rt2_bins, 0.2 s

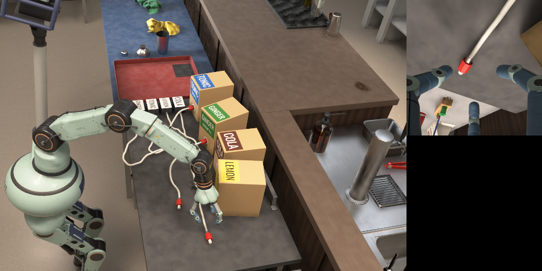R 556 -415 91, 12 -31 -94, 99 3 11, 73, tips 0 -44 146, 39 22 146, -39 22 147. Base. Camera 194 -1452 1504, 21 72 -67, 97 -23 7

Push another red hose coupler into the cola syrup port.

0 128 126 127 128 128 128 125 128 128 128 128 128 128 128 128 128 128 128 128
